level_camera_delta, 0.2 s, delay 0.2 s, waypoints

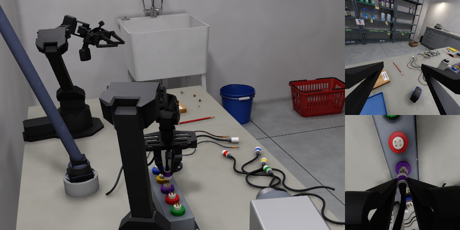R -41 587 1082, -4 98 17, -99 -2 -13, 18. L -226 396 1753, 90 32 -29, -27 -10 -96, 66. Camera 699, -2 37 93, 100 5 0

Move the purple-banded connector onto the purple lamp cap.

R500501500500500500495 L500500500500500500500
